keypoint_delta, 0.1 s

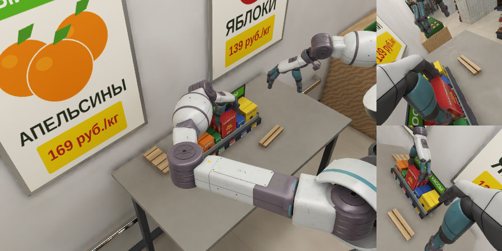R 389 1075 1313, 0 100 0, -94 0 35, 113, tips 22 -9 153, 34 124 154, 9 125 155. L 117 1170 1230, 6 100 4, -74 7 -67, 93, tips 22 -2 153, 34 -115 155, 10 -115 155. Base. Camera 1338, -4 70 71, 100 5 0

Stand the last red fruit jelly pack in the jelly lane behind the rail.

R500500500t500501500i500501500m500501500 L502506500506497510485503490t500484501i500507501m500509500 B500500500
